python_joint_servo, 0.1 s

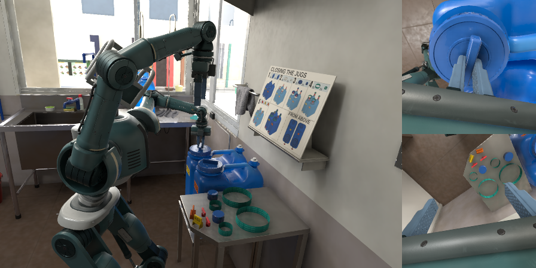R joints 162 2 -127 61 -16 108 -134, 352 -23 1316, 0 0 -100, 0 100 0, 110. L joints 48 109 -56 107 -79 79 92, 294 542 926, 2 -1 -100, 100 3 1, 13. Torso joints 344. Base. Camera 467 -880 1482, -12 94 -32, 99 14 6
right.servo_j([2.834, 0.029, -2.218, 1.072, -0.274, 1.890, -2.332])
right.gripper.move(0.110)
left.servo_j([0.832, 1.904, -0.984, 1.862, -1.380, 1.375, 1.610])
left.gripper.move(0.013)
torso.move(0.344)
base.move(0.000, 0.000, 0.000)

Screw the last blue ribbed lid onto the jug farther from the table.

right.servo_j([2.836, 0.030, -2.218, 1.074, -0.274, 1.890, -2.332])
left.servo_j([0.829, 1.898, -0.988, 1.877, -1.394, 1.388, 1.160])
left.gripper.move(0.000)
